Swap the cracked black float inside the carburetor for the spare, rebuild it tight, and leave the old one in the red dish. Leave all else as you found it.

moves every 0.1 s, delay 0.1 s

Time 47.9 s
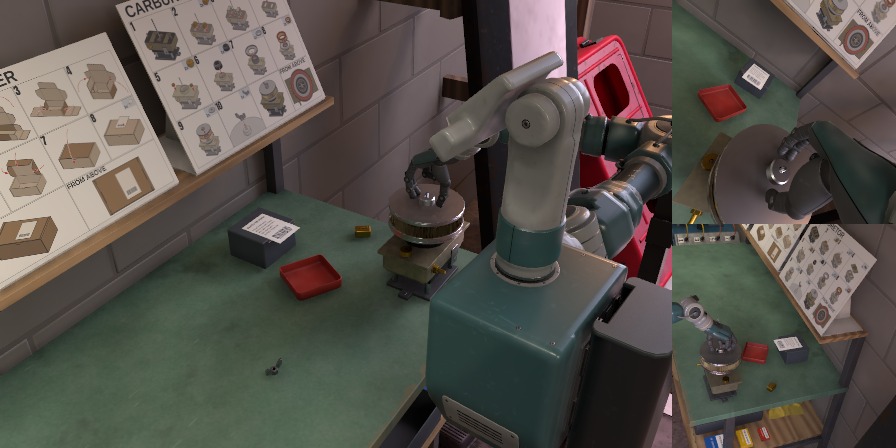C534 R540693561500600500424500565045t515517624i523576625m506576625r490540566l479539559e633640509

Rt500504500i500495500m500495500
Ri500495500m500495500
Rt500504500i500495500m500495500
Rt500504500i500495500m500495500
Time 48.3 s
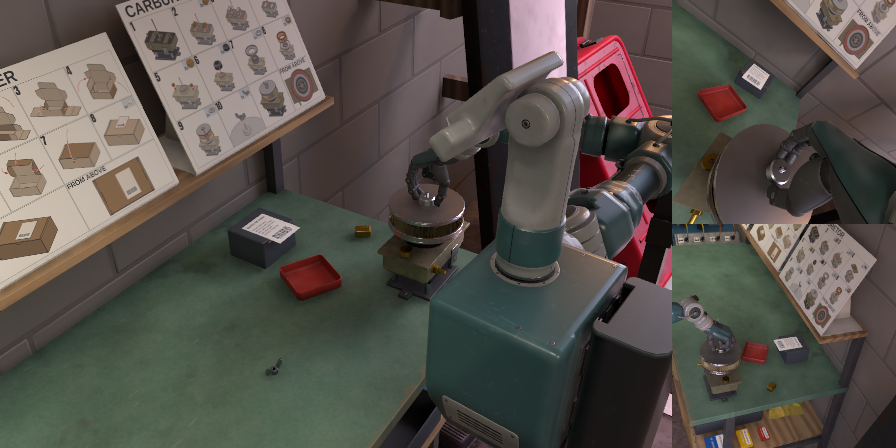C534 R540693561500600500424500565033t515522624i523570625m506570625r490540566l479539559e633640509

Rt500504500i501500500m500501500
Rt500507499i500496499m500497499
Rt502522493i498488496m500489495r500500498l500501498
Rt503535486i497480493m499481492r500500497l500500497
Rt504538483i497479492m499480491l501500497
R499493498t504538483i497478492m499480491r500500497l501501498
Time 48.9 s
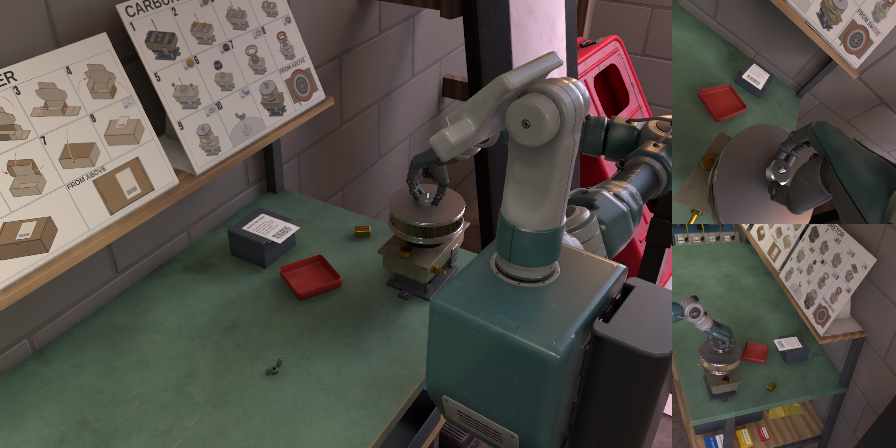C534 R540693561500600500424500565026t516526624i524567625m506567625r490540564l479540558e633640509

R500482498m500480491r500500497l501501498
R500473498l500500498
R500467498r500500497l500500498
R495470492
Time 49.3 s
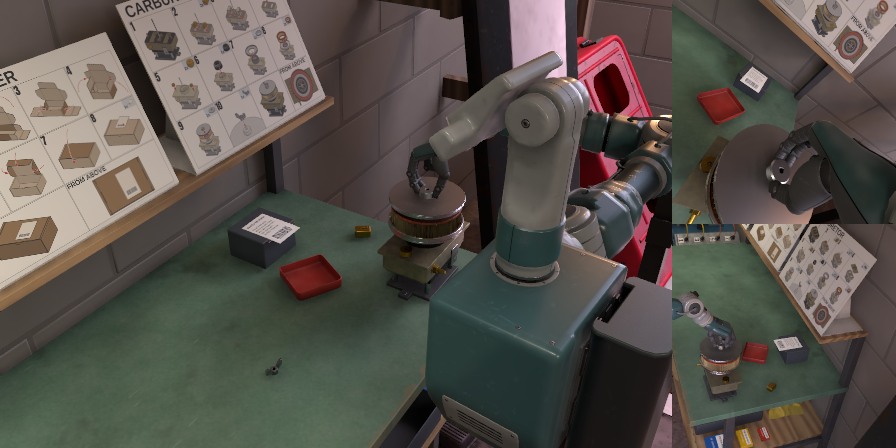C534 R540686561500600500424500565025t516527624i524566625m506566625r490540561l479540555e633640509

R486479481t504538483r500501497l500501498
R477491470
R471504463
R468513459r499501499l500501499
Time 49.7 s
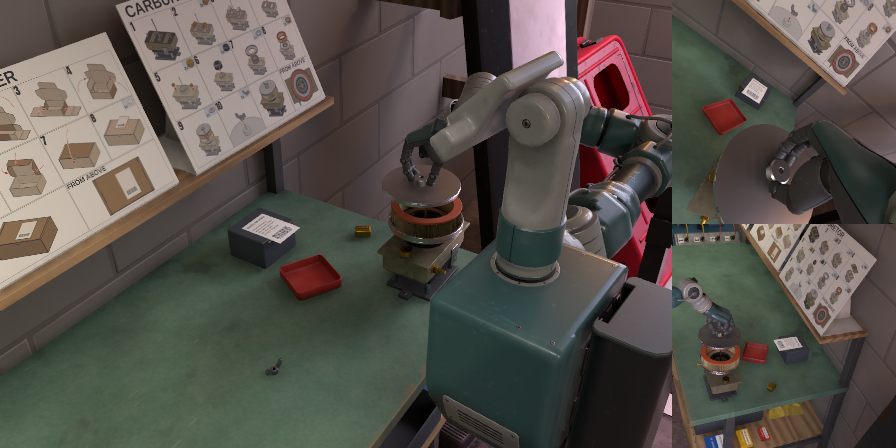C534 R534678554500600501424500565025t515526624i524566625m507566625r491541558l479541552e630641512

R468515459
R468515459499500501500
R468515459r500501499l500500499
R468515459
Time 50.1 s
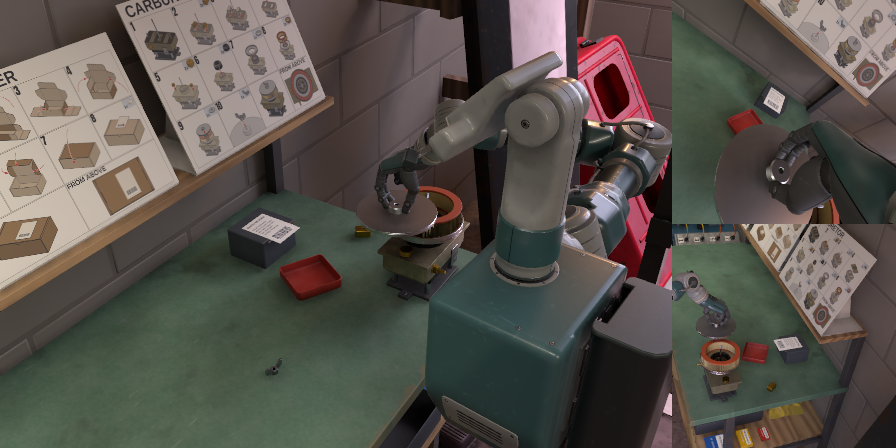C534 R521684537500600500424500565025t515527624i524566625m507566625r490542557l478542552e622646518

R468516459
R470520460e460519516
R472525463e461519513
R476533469500500500500e468520509
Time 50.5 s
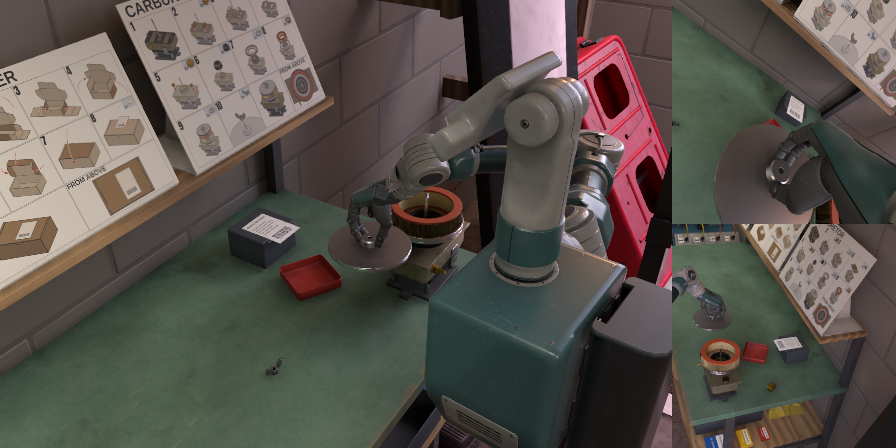C534 R507692520500600500424500565025t515526624i524566625m507566625r490542556l478542551e605655527

R482542477e476524503
R489547485e488523499
R495550492
R499550496
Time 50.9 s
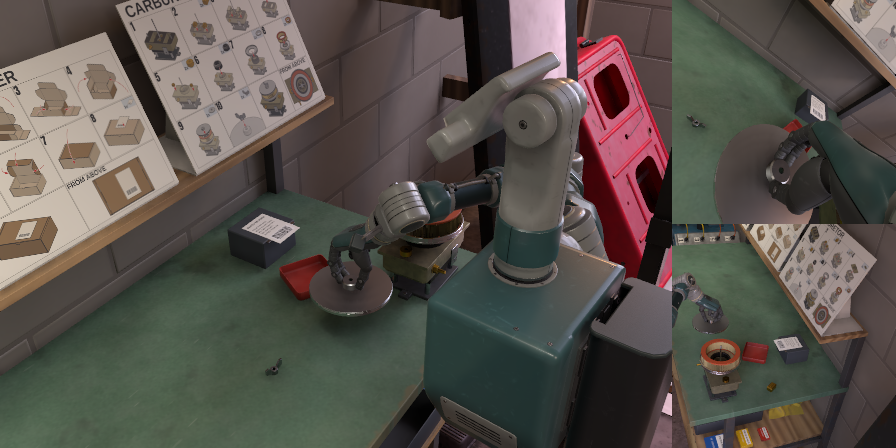C534 R499710510500600500424500565025t515526624i524566625m507566625r490542556l478542551e593665529

R500550498
R500543499
R500532499
R501519499t506538482r500501500
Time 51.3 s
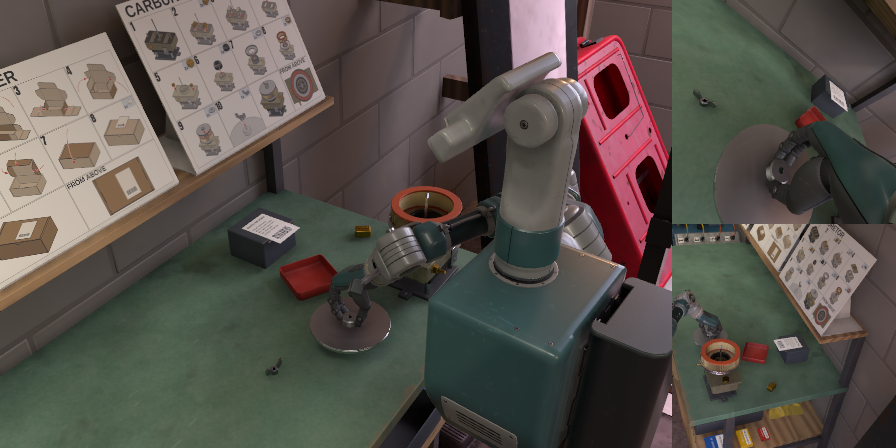C534 R499731509500600500424500565025t515526624i524566625m507566625r490542556l478542551e594673526

R501508498
hold
hold
hold
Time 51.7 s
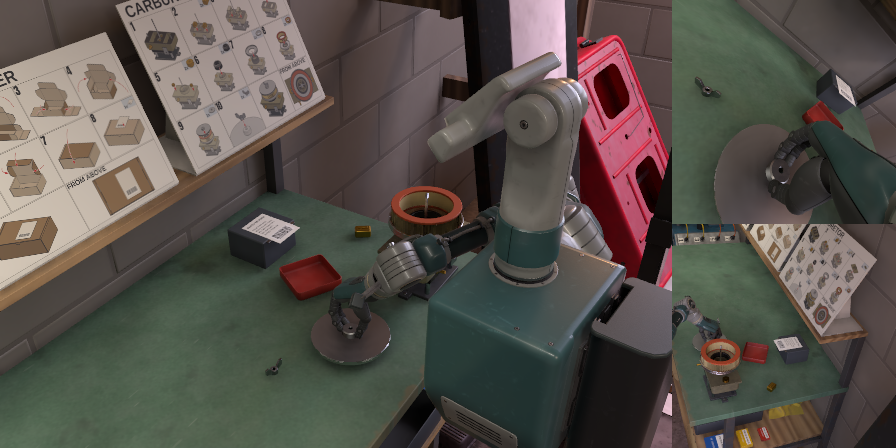C534 R499736509500600500424500565025t516527624i524566625m507566625r490543556l478542551e594676525

R500504500
R500510500
R500510500
R500507499
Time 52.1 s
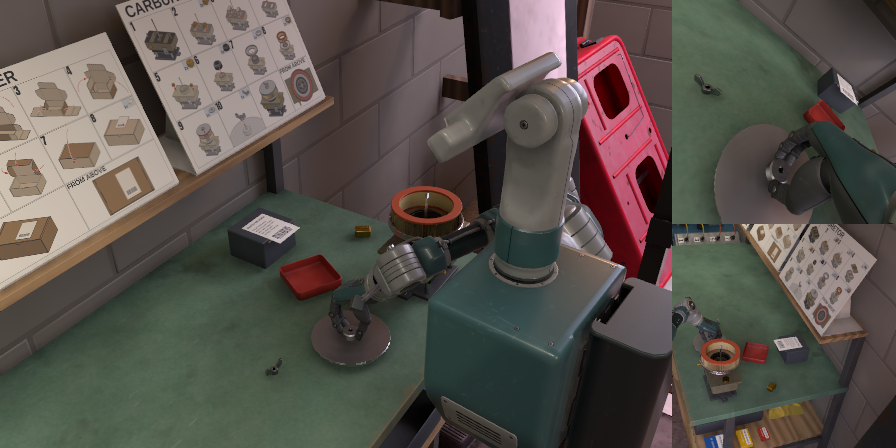C534 R499739509500600500424500565025t516527624i524566625m507566625r490543556l478542551e594676525

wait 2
R500503498t503530489i497483495m499485494
Rt501511498i499494499m500495499
Rt500499500i500501500m500501500
Ri500501500m500501500
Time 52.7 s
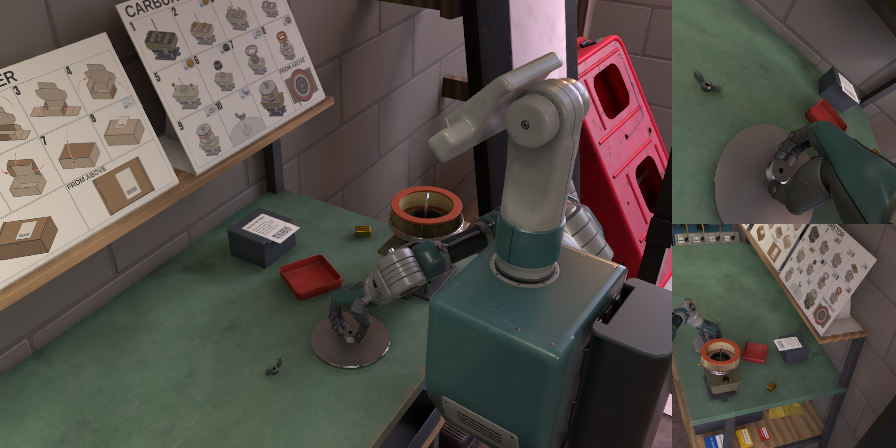C534 R499740509499600500424499565025t516526624i524566625m506566625r490543556l478542551e594677525

Rt500499500i500502500m500502500
Rt501499500i500502500m500502500
Rt501494500i500506500m500505500r500499501l500499501
Rt500492500i500506500m500508500r500500503
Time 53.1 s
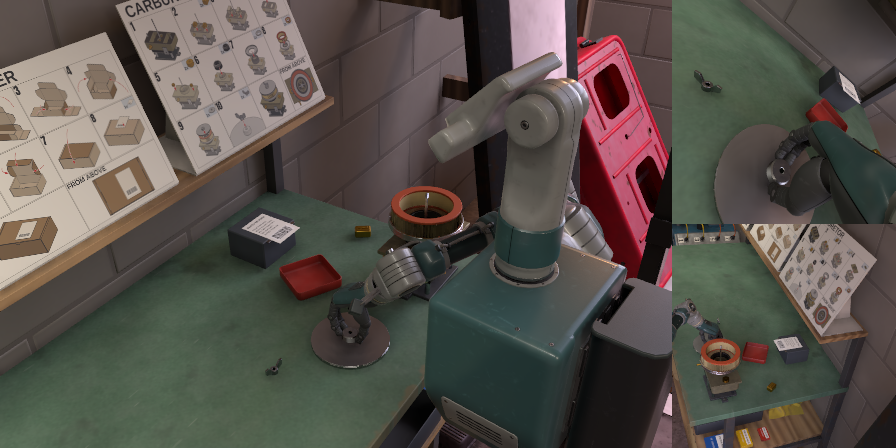C534 R499740509500600500424500565030t516524624i525569625m506569625r490543556l478542551e594677525

Ri499504500m500505500r500499504l500499504
Rt499494501i499502500m500501500r500497505
R501500499r500498506l501499506
R502491498l501500503e500493502
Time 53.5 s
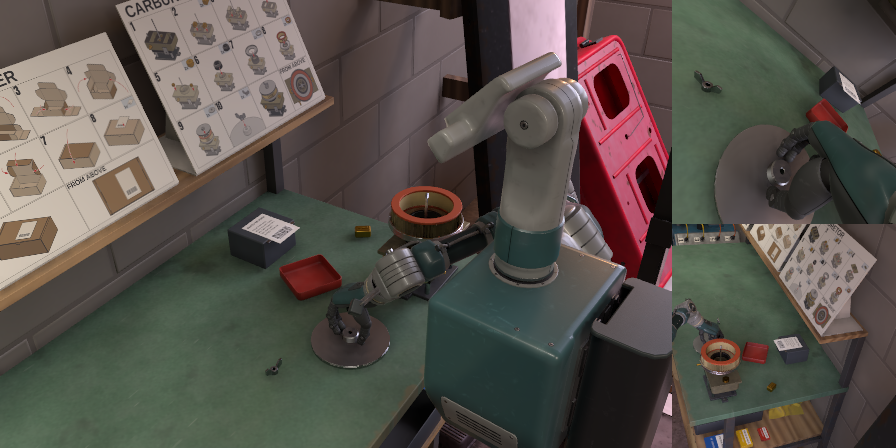C534 R498740509499600500424500565041t516519624i524574625m506575625r490540561l478540555e593677525

R502480498t499498501r500501503l500500503e500489503
R500468498t500502500r500500502l500500502e502485505
R500460499t500503500l501499502
R502454502t500503500
